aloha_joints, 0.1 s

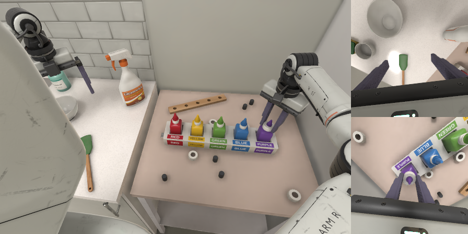R joints 106 49 -112 57 -76 87 51, 560 -453 977, 0 0 -100, 72 70 0, 36. L joints 110 38 -93 73 -78 104 -104, 537 261 1098, 0 0 -100, 64 -77 0, 128. Torso joints 370. Base. Camera 98 -192 1538, 64 12 -76, 12 -99 -6
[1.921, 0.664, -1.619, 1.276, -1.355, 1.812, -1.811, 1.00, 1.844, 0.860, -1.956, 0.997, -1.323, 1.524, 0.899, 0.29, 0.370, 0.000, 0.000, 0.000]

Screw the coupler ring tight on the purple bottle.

[1.921, 0.665, -1.619, 1.277, -1.354, 1.812, -1.811, 1.00, 1.849, 0.860, -1.960, 0.999, -1.320, 1.523, 1.161, 0.18, 0.370, 0.000, 0.000, 0.000]
